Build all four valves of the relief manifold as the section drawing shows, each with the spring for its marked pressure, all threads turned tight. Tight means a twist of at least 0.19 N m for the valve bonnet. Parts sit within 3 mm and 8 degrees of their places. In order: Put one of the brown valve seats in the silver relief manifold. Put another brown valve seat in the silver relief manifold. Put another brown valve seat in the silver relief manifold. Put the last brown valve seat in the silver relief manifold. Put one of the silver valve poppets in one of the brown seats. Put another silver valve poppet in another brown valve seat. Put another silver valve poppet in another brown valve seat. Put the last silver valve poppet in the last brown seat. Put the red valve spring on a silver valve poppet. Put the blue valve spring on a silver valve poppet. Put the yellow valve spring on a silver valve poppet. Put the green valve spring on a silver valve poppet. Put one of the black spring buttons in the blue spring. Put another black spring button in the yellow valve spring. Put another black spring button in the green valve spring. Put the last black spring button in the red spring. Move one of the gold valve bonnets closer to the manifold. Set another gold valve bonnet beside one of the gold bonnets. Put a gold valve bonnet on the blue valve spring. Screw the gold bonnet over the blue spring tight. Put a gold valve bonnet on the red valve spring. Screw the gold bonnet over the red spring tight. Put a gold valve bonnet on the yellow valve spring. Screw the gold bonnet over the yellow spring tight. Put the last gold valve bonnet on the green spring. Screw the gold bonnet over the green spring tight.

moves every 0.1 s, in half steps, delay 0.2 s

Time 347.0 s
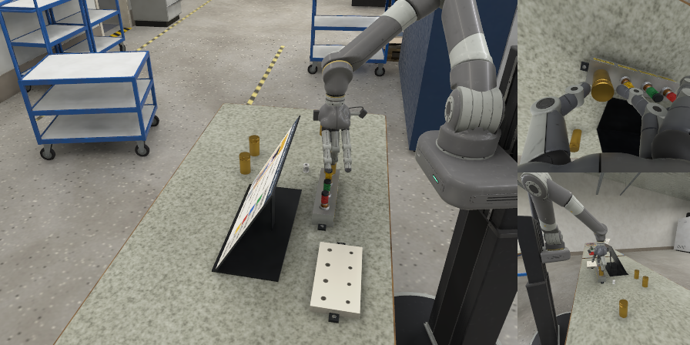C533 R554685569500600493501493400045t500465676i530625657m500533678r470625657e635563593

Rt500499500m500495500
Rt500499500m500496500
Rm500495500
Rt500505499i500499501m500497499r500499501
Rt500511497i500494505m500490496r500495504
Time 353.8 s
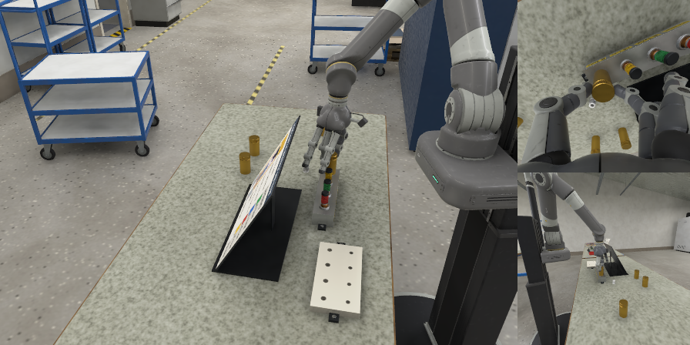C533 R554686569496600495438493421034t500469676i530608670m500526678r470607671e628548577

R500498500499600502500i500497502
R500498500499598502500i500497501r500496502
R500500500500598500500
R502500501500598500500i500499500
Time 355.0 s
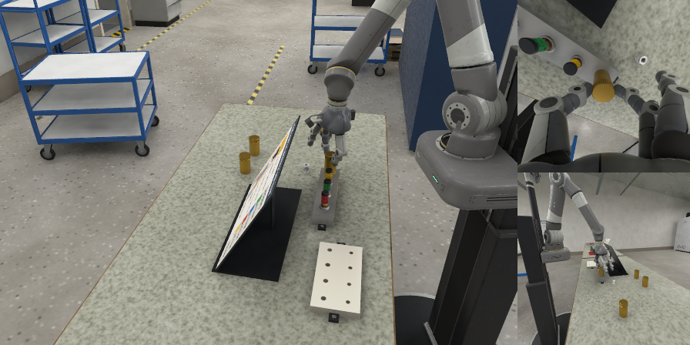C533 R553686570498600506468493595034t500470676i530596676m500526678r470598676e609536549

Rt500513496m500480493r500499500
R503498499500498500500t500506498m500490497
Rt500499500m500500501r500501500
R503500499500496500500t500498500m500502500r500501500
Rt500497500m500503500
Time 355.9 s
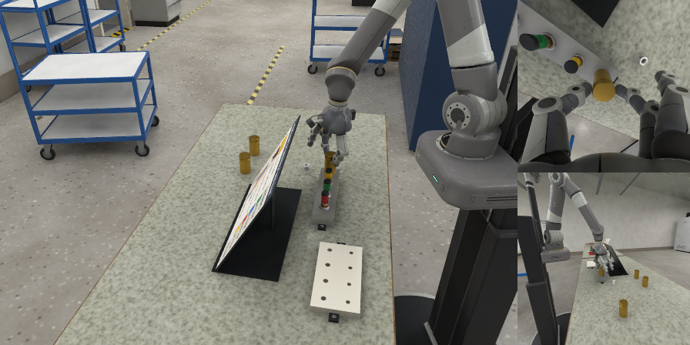C533 R554686569497600506460493591040t500466676i530595677m500530678r470598676e610536549

R499500502500402500500i500517491m500502500r500518489
R499500502500402500500i500517490r500520487e527512541
R500500500500402500500i500516489r500517488
R502500501500402500500i500512491
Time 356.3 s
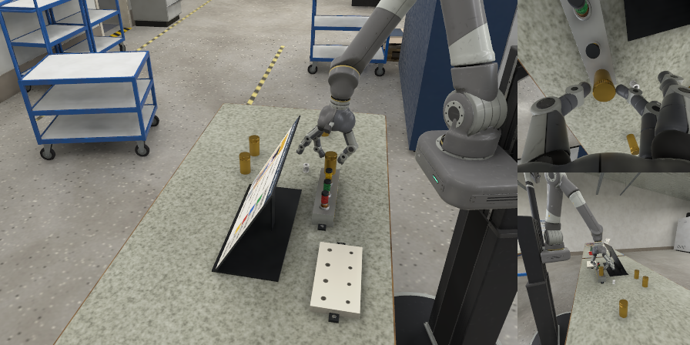C533 R554686569494600504413493549044t500465676i530599674m500532678r470602673e615537555

R500500500500402500500i500511491r500506494e528522551
R498500499501400498500i500507494r500504496
R500500500501398498500i500504496r500505496
R500500500498398499500r500505496
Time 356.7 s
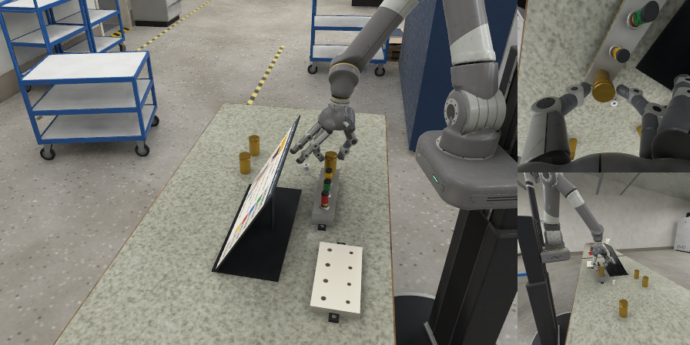C533 R554686569493600498406493466045t500465676i530620661m500533678r470621660e622541565

R500500500498398499500r500505496e522534550
R500502500500398500500r500501499
R500500500500412500500i500501500
R498500499500452500500
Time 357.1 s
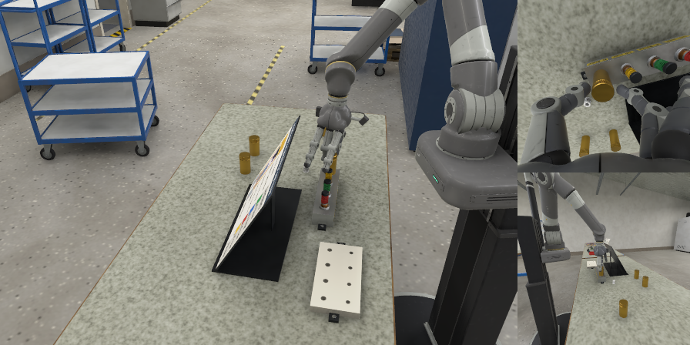C533 R554686569497600493459493409045t500465676i530624657m500533678r470625657e626547576

R500500500500486500500
hold
R500500500
Rt500505500m500495500
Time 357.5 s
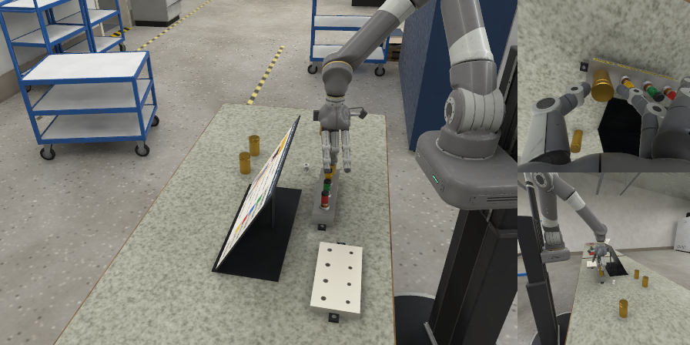C533 R554686569500600493499493400045t500465676i530625656m500533678r470624657e627551581

hold
Rt500505500m500495500
Rt500500499m500495500
Rt500499500m500495500
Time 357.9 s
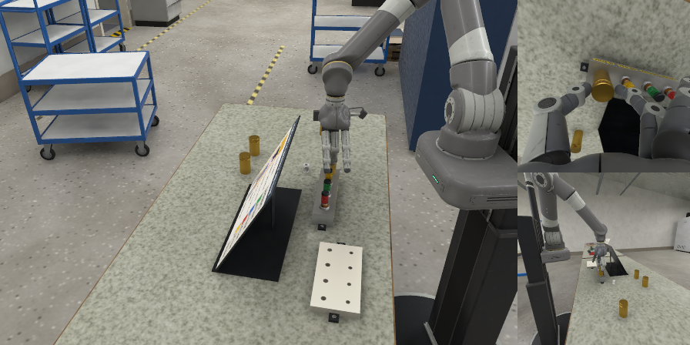C533 R554686569500600493499493400039t500467676i530625657m500529678r470624657e627551580

Rt500501500m500499500
Rt500508498i500498501m500493497r500498502
Rt500514497i500494505m500486495r500494505
R500500500500512500500t500516495i500493506m500480493r500493506
R501500498500550500500i500492506r500492506e497488485
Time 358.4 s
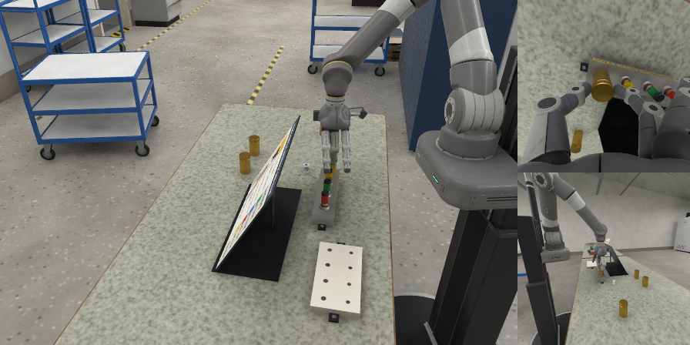C533 R554686569500600493499493400037t500467676i530624657m500527678r470624657e627551580

R499498497500584500500i500492506r500492506
R499498497500598500500t500514496i500492506m500480493r500492506
R501500498500600500500i500492505r500492505e485472459
R501498498500598500500i500492505r500492505
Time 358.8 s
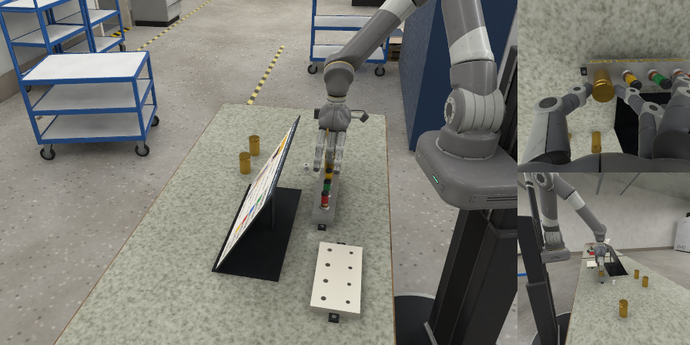C533 R554686569497600493464493407034t500469676i530615665m500526678r470615665e626548577

R500498500500598500500i500492505r500492505
R500500500500600500500i500492505r500492505
R501498498500598500500i500492505r500492504e475478455
R501498498500598500500
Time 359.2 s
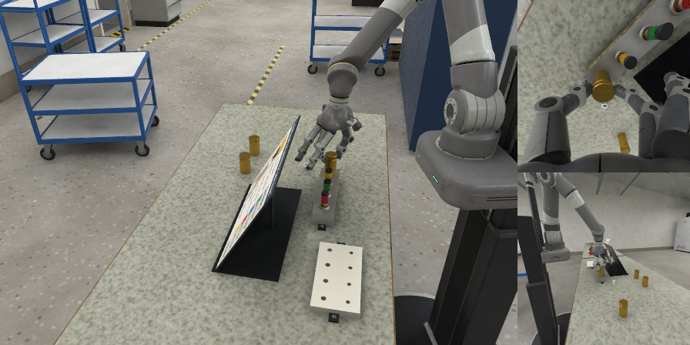C533 R554686569494600497410493458034t500469676i530606671m500526678r470606671e622542567

R500500500500598500500
R500498500500598500500r500496502
R503498499500598500500e478492466
R502500501500598500500
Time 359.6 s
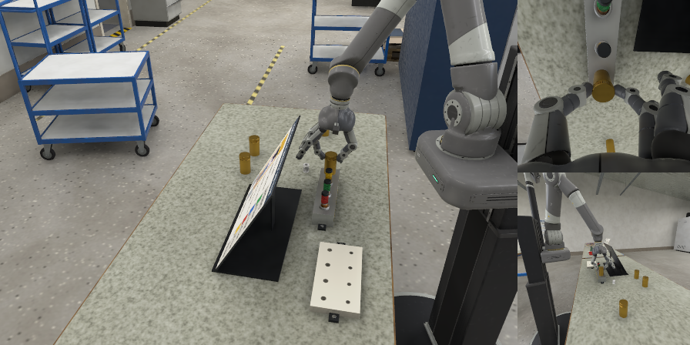C533 R553686569493600502406493532034t500469676i530599675m500526678r470598675e616537557

R502498501500598500500
R503498499500576500500
R503498499500536500500
hold
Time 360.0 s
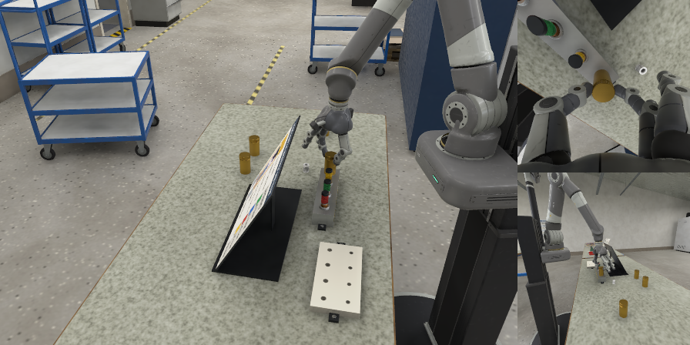C533 R553686570497600506454493589034t500470676i530598675m500526678r470595676e610536550

hold
Rt500510497m500485495
R503498499501496498500t500503499m500495499
Rt500499500m500501500
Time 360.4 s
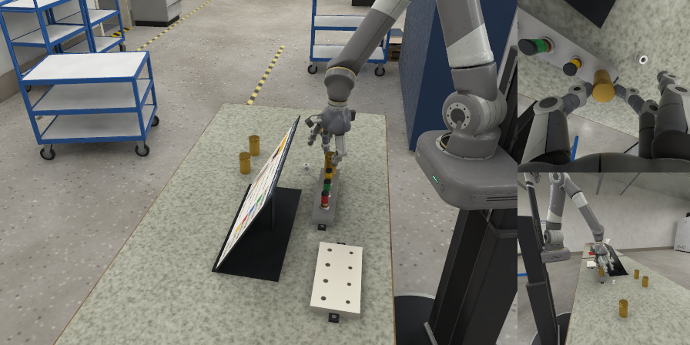C533 R553686570497600506469493595034t500470676i530598675m500527678r470595677e609536549

R503500499500490500500t500498500m500502500
R503500499500456500500t500497500m500503500
R502500501500420500500t500496500m500503500e522504525
R500500500500404500500t500497500
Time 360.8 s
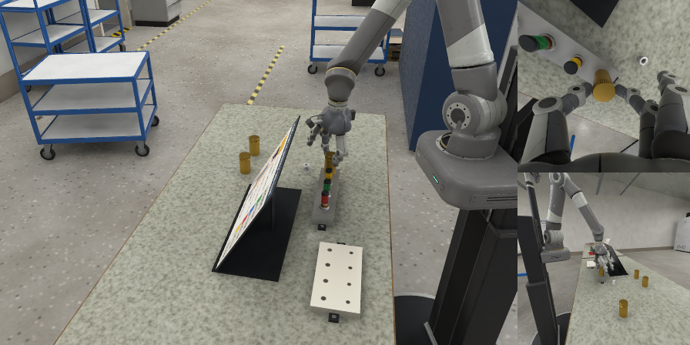C533 R554686569497600507461493592038t500468676i530598675m500529678r470595677e609536548

R500500500500402500500i500502499m500502500r500502499
R500500500500402500500i500514492m500502500r500516491
R500500500500402500500i500515491r500517491e529514545
R499500502498404499500i500513491r500516490
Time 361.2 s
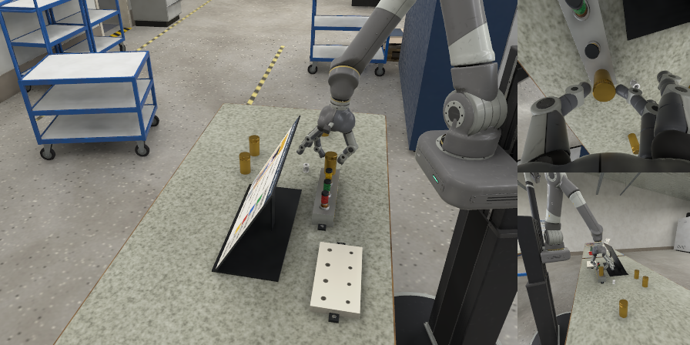C533 R554686569494600504414493551044t500465676i530598675m500532678r470595676e614537554

R499500502498404499500i500507495r500515489
R500500500500402500500i500514489r500512491
R501500498500400500500r500511492
R500500500500398500500i500509492e523530551
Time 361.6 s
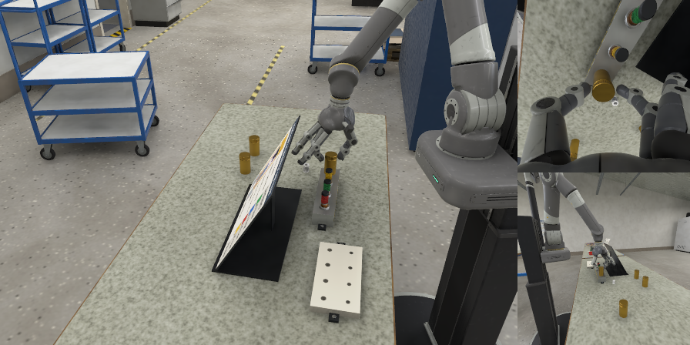C533 R554686569493600498405493469045t500465676i530612668m500533678r470616664e620540564

R499500502500398500500i500505496r500502498
R499500502500398500500i500504496
R501500498501400498500r500502498e511532541
R500500500501426498500r500503497
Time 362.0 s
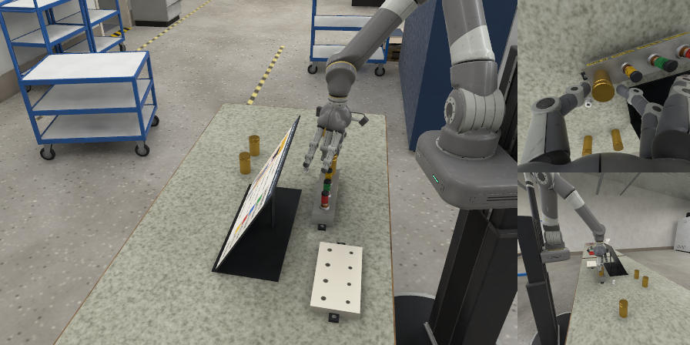C533 R554686569497600494456493411045t500465676i530621661m500533678r470623659e626546575

R500502500500468500500i500505496
Ri500503497
Ri500503497r500504496
Rt500501500m500499500r500503497
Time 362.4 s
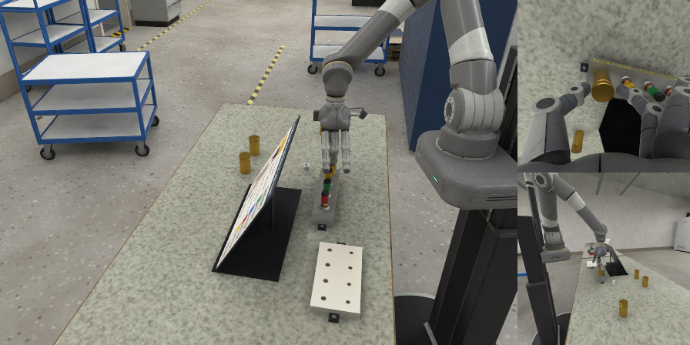C533 R554686569500600493498493400045t500465676i530623658m500533678r470622660e627551581

Rt500505500m500495500
hold
Rt500505500m500495500
Rt500499500m500495500
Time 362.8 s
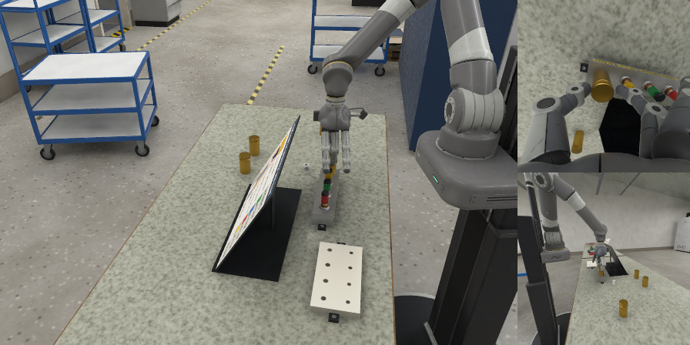C533 R554686569500600493498493400042t500466676i530625657m500531678r470621660e627551581

Rm500495500
Rm500495500
Rt500506499i500499501m500495499r500503497
Rt500512497i500493506m500489496r500499500
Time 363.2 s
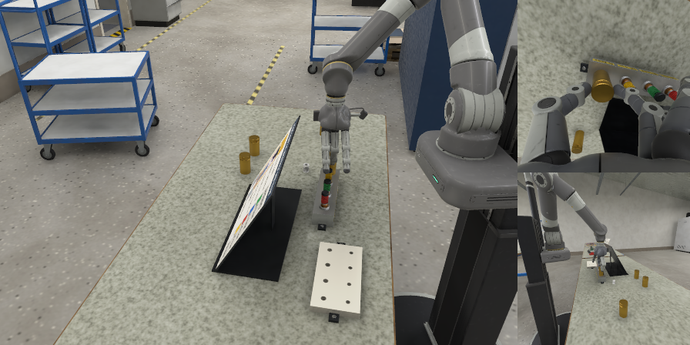C533 R554686569500600493497493400037t500466676i530625657m500526678r470621660e627551581

R499500502t500517496m500482493r500496504
Ri500493506m500481493r500493505
R500498500500528500500t500516496i500492506m500480493r500494505
R498498499500570500500i500492506r500492505
R498498499500596500500t500515496i500492506r500492505
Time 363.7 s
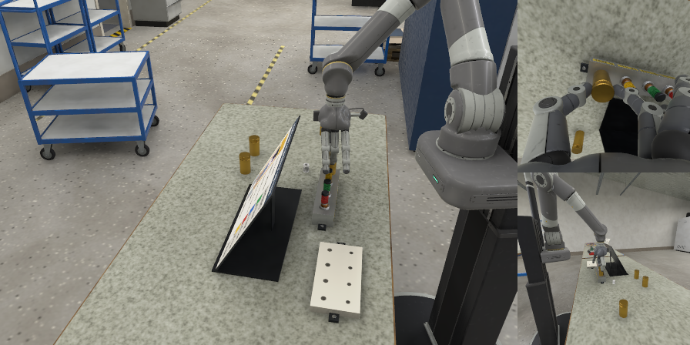C533 R554686569500600493497493400034t500468676i530619662m500525678r470616665e627551581

R500498500500602500500i500492505r500493505
R500498500500602500500i500492505r500492505e484472456
R500498500500600500500i500493504m500479492r500494503
R500498500500598500500i500493504r500499500
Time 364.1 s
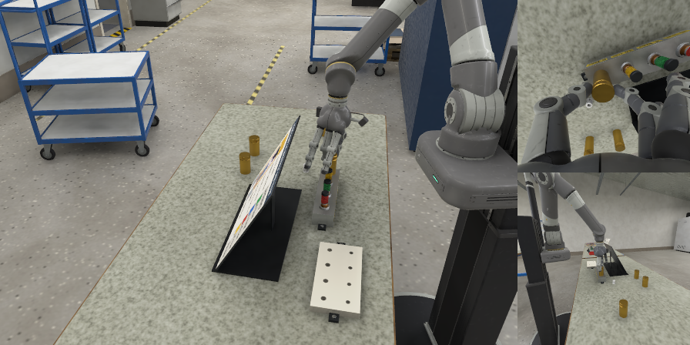C533 R554686569496600495437493423033t500469676i530610669m500525678r470607670e625545573

R500498500500598500500i500494503r500499500
R500498500500598500500i500495502r500497501e477480456
R502498501502598501500i500496502
R502498501500596500500i500496502r500495502
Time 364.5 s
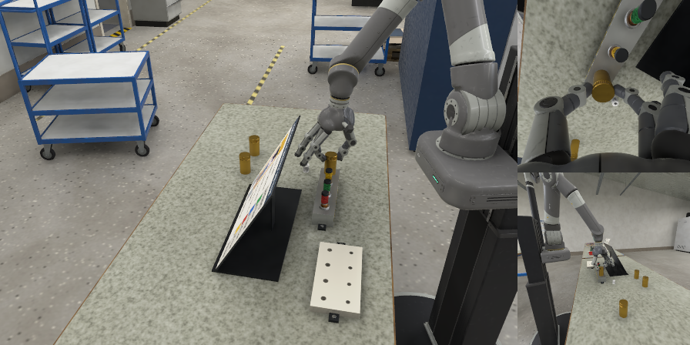C533 R554686569493600498403493479033t500469676i530602673m500526678r470602673e619540563

R502498501500598500500t500514496i500496502r500495502
R502498501500598500500e476492470
R502498501500598500500
R503498502500588500500
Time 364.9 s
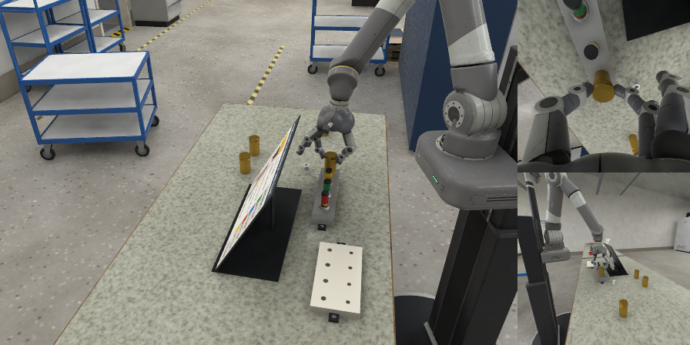C533 R553686569494600504420493560033t500469676i530596676m500526678r470597675e613537553

R504498500501552498500
hold
R504498500500500500500
hold
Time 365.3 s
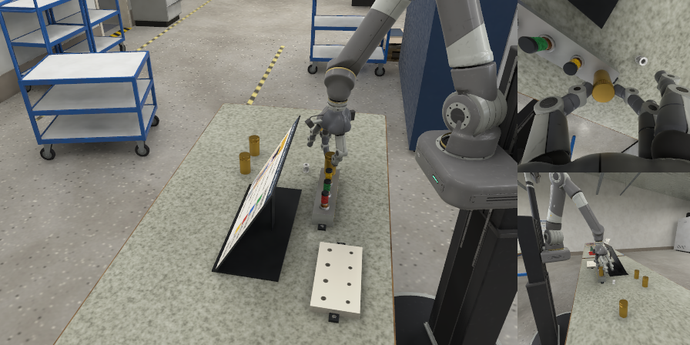C533 R553686570497600507466493594033t500469676i530595677m500526678r470595676e609536549

hold
Rt500510497m500485495
Rt500503499m500495499
Rt500499500m500501500
R503500499500490500500t500498500m500502500
R503500499500452500500t500497500m500503500
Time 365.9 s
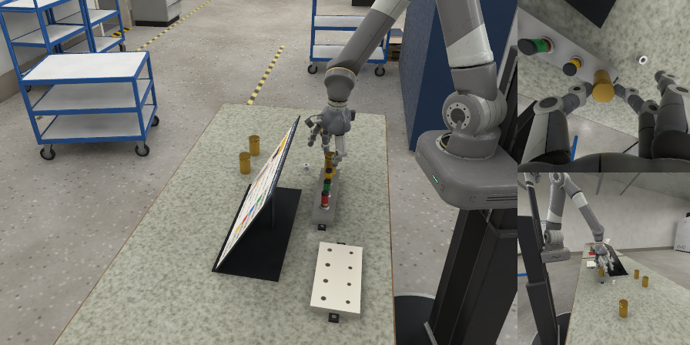C533 R553686570497600507469493595034t500469676i530595677m500526678r470595676e609536549

R503500499501414498500t500496500i500502499m500505500r500502499e522504525
R502500501501402498500i500516491m500506500r500515492
R500500500498404499500t500498500i500519489m500504500r500517491
R498500499498404499500i500519488r500517490
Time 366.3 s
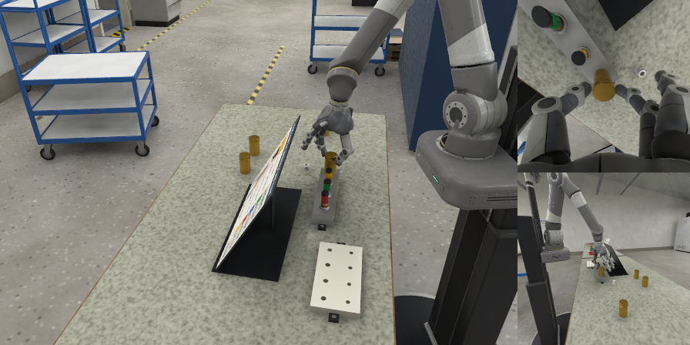C533 R554686569495600506431492572042t500465676i530595676m500531679r470595676e612536551

R500500500500402500500i500515489r500515489
R502500501500402500500i500512491r500513490e531518546
R500500500500400500500i500509493r500510492
R499500502500400500500
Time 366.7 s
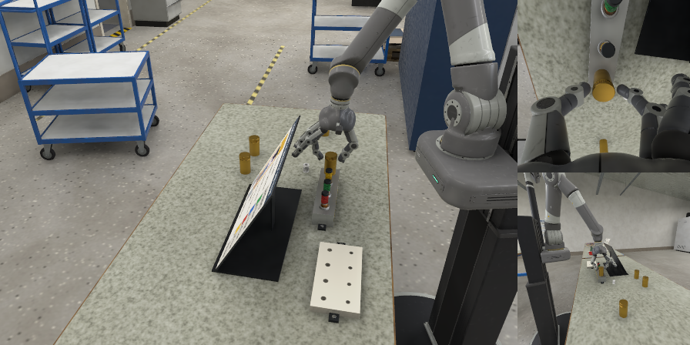C533 R554686569493600502401493515047t500464676i530615664m500534679r470614665e617538558

R500502500498400499500r500503498
R500502500498400499500e524532554
R499500502500398500500
R500500500500398500500
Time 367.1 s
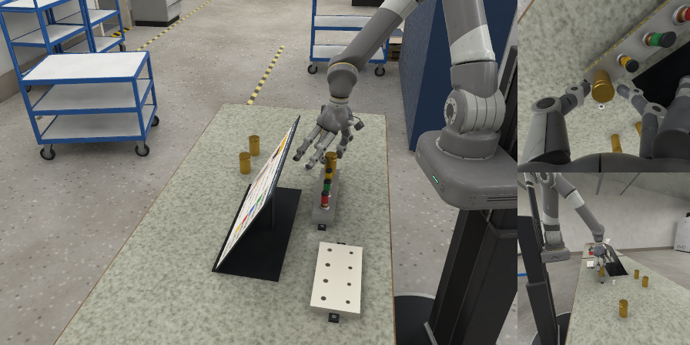C533 R554686569495600495426493433047t500464676i530624657m500534679r470625657e623543570

R501500498500402500500m500500499e512530539
R500500500500436500500
R499500502501476498500
hold
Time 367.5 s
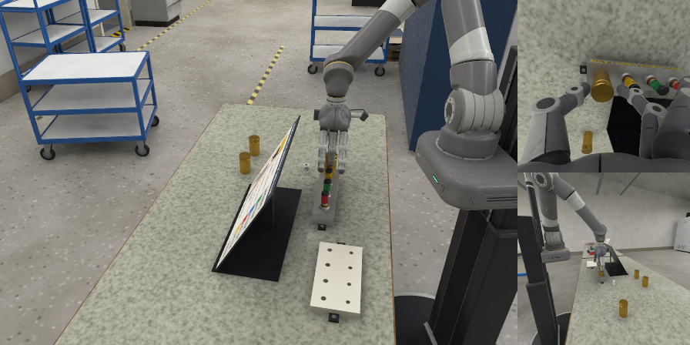C533 R554686569499600493491493401046t500464676i530624657m500534678r470625657e627550580

hold
Rt500503499m500498500
Rt500506499m500496500
Rt500505500
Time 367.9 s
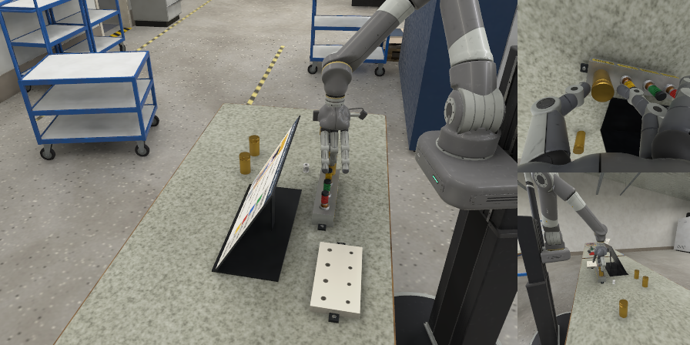C533 R554686569500600493495493400046t500464676i530624657m500534678r470625657e627551581

Rt500505500m500496500
Rt500499500m500496500
R501500498m500496500
Rm500496500
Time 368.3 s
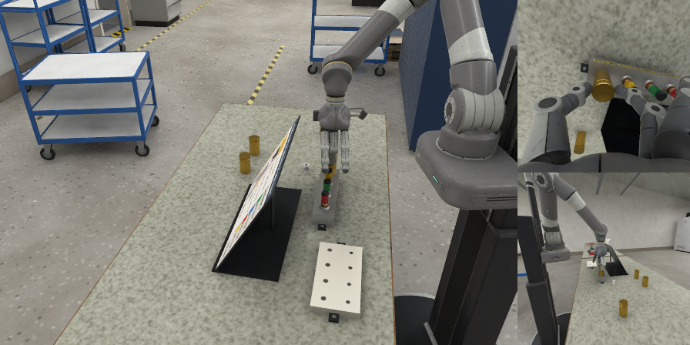C533 R554686569500600493495493400039t500468676i530624657m500530678r470625657e627551580

Rm500496500
Rt500502500m500499500
Rt500507498i500497503m500492497r500498502
Rt500512497i500493506m500484495r500494505
Rt500514496m500480493r500491508
R500500500499502502500i500492506r500491507
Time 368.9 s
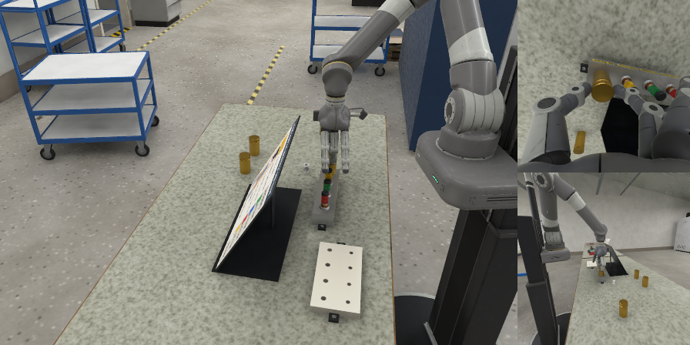C533 R554686569500600493495493400036t500467676i530624658m500526678r470624657e627551580

R500500500500536500500t500514496i500492506r500492506
R500498500500578500500i500492506r500492506
R500500500500598500500i500492505m500480493r500492505e492472463
R500500500500602500500i500492505r500492505
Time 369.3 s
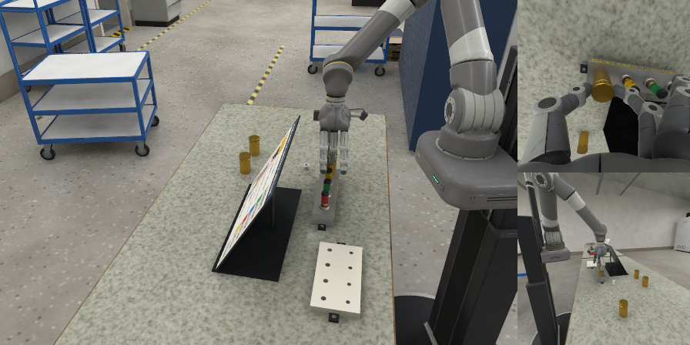C533 R554686569499600493484493402034t500469675i530615665m500525677r470614665e627550579

R500498500500602500500i500493504r500495503
R500498500500602500500i500492504r500494503e481472454
R502500501500600500500
R502500501500598500500i500494503r500495503
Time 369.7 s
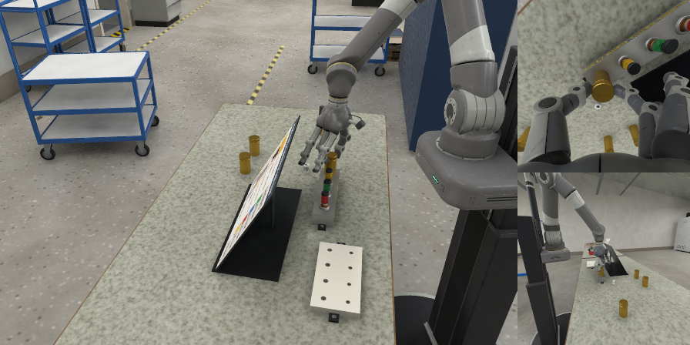C533 R554686569495600495426493433033t500469675i530606671m500525677r470606671e623543570

R503498499500598500500i500494503r500495502
R503498499502598501500e476484458
R502500501500596500500
R503500502500596500500t500512497r500497501
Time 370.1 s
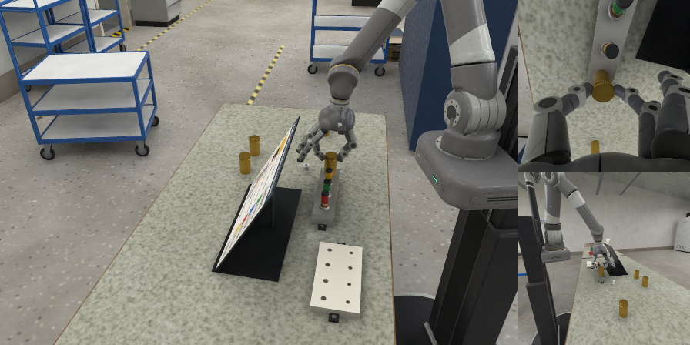C533 R553686569493600501401493514033t500469675i530598675m500526678r470600674e617539559

R503498499500596500500
R503500499500598500500
R504500500500578500500
R504498500501538498500
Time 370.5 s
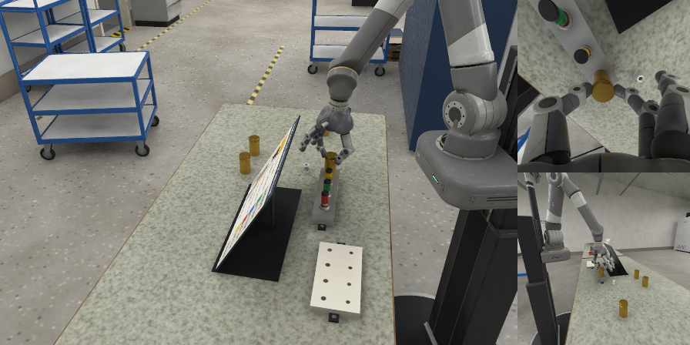C533 R553686569495600505430493571033t500469675i530595676m500526678r470596675e612536552

R503500499
hold
hold
Rt500507498m500488496
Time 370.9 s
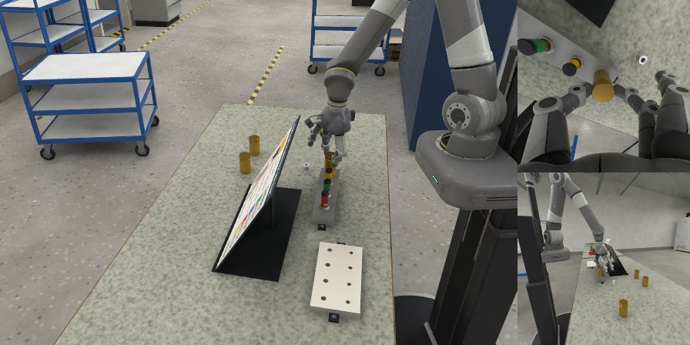C533 R553686570498600507469493595034t500469676i530595676m500526678r470595676e609536549

Rt500501500m500499500
R504500498500498500500t500499500m500501500
R504500498500490500500t500497500m500502500
R503500499498454499500t500496500m500503500
R502500501498416499500t500496500e523504528
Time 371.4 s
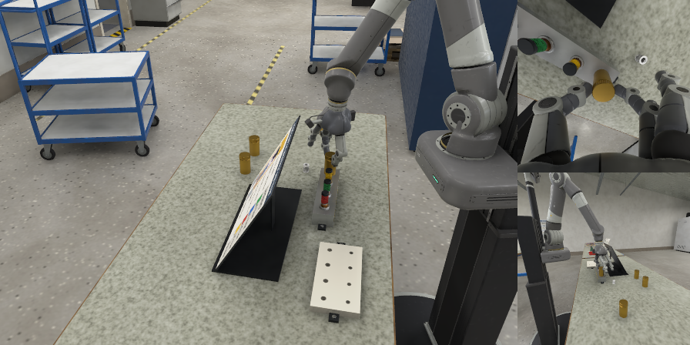C533 R554686569497600507467492594037t500468676i530595676m500528678r470595676e609536548

R502500501500402500500t500499500m500502500
R500500500500400500500
R498500499500398500500i500511494m500503500r500511494e529512541
R500500500500400500500t500499500i500517491r500518490
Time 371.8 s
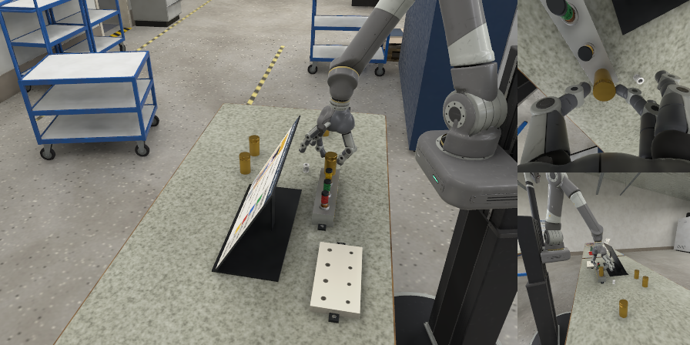C533 R554686569494600504419493558043t500465676i530595676m500531678r470595676e613537553

R501500503500400500500t500499500i500522486r500520488
R500500500500400500500i500516489r500518488e528522551
R500500500500400500500i500512490
R500500500498400499500i500508493r500509493
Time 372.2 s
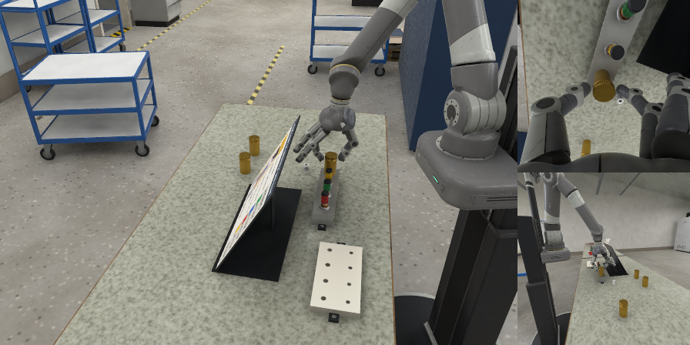C533 R554686569493600499402493483046t500464676i530613666m500533678r470613666e619539562

R500502500498402499500i500506495
R500502500500402500500
R500500500500400500500e514532543
R500500500500406500500r500501499
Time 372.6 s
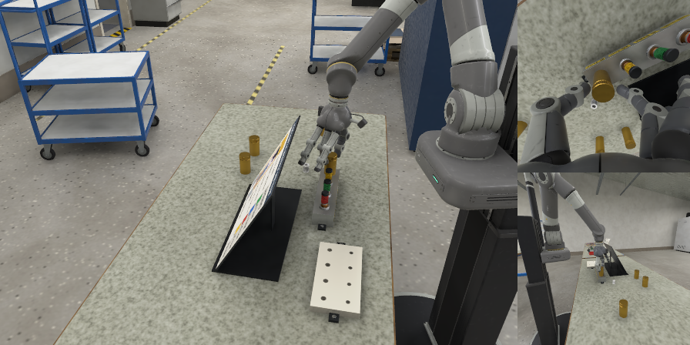C533 R554686569496600494442493419046t500464676i530624658m500533678r470623658e625545573

R499500502500444500500
R500500500501482498500
hold
hold
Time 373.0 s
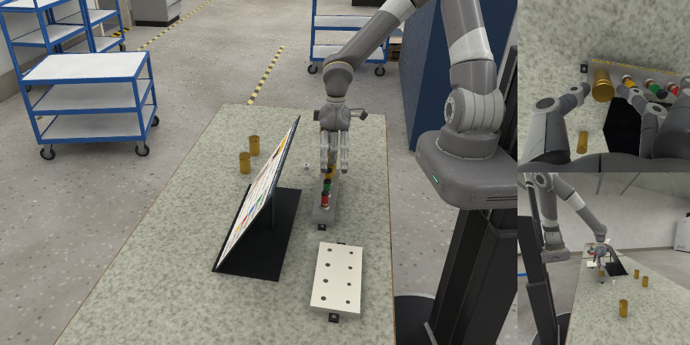C533 R554686569499600493493493401046t500464676i530625657m500533678r470624657e627551580

R500500500
hold
Rt500505500m500495500
hold
Rm500494500
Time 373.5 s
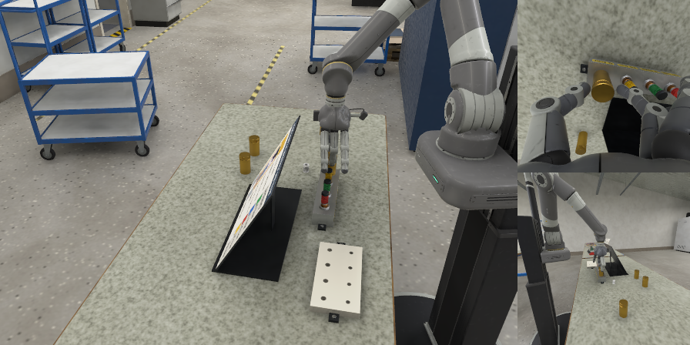C533 R554686569500600493492493401046t500464676i530625657m500533678r470624657e627551580

Rt500499500m500494500
Rt500499500m500495500
Rt500501500m500499500
Rt500507499i500498502m500493498r500498502
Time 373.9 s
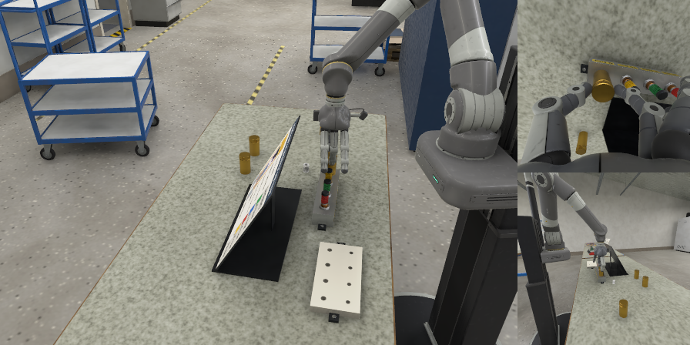C533 R554686569500600493492493401037t500467676i530625657m500528678r470624657e627551580

Rt500512497i500493506m500486495r500493506
Rt500515495i500493506m500480492
Rt500514496i500492506r500492506
R500500500500524500500t500515496i500492506m500479493r500492506
